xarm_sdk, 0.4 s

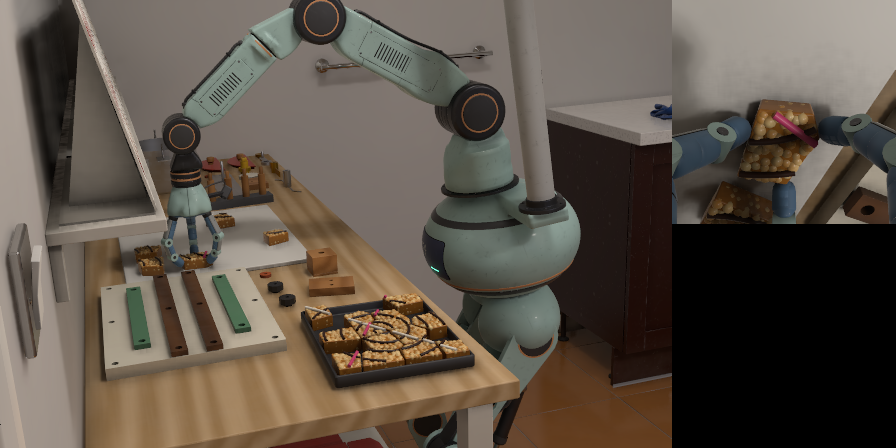R 572 23 885, 0 0 -100, 0 100 0, 53, tips 0 -34 147, 30 18 147, -30 17 146. Base. Camera 566 1704 1418, -16 -95 -28, -98 19 -6
arm.set_servo_cartesian([572.0, 23.2, 884.9, -179.9, -0.2, 179.8])
arm.set_gripper_position(317)
arm.move_thumb(0.0, -34.0, 146.8)
arm.move_index(30.1, 17.5, 146.6)
arm.move_middle(-30.0, 17.4, 146.5)
base.move(0.0, 0.0, 0.0)

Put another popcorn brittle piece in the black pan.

arm.set_servo_cartesian([569.1, 30.8, 910.7, -179.9, -0.2, 179.8])
arm.set_gripper_position(225)
arm.move_thumb(0.0, -31.8, 146.0)
arm.move_index(26.5, 15.8, 145.6)
arm.move_middle(-26.5, 15.7, 145.6)
base.move(-0.1, -0.1, 0.0)
